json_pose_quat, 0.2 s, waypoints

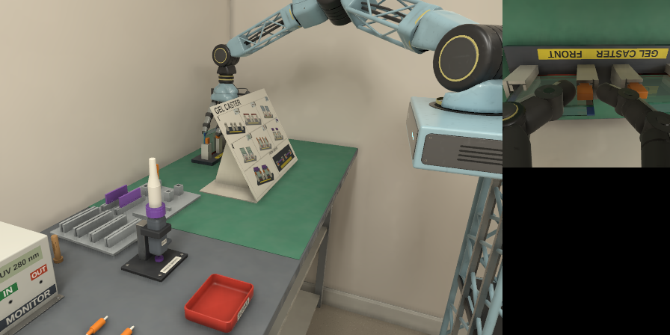R 815 -414 100, -2 4 -100, 11 99 4, 22, tips 0 -24 175, 30 111 167, 0 21 177, -30 110 169. Base. Camera 245 932 468, 30 -89 -34, -94 -33 3
{"arm": {"position": [0.815, -0.414, 0.100], "rotation": [0.009, -0.054, -0.998, -0.019], "gripper": 0.022, "thumb": [0.000, -0.024, 0.175], "index": [0.030, 0.111, 0.167], "middle": [0.000, 0.021, 0.177], "ring": [-0.030, 0.110, 0.169]}, "base": [0.000, 0.000, 0.000]}

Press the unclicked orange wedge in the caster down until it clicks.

{"arm": {"position": [0.813, -0.415, 0.106], "rotation": [0.007, -0.056, -0.998, -0.017], "gripper": 0.024, "thumb": [0.000, -0.026, 0.175], "index": [0.030, 0.123, 0.159], "middle": [0.000, 0.023, 0.177], "ring": [-0.030, 0.123, 0.159]}, "base": [0.000, 0.000, -0.001]}
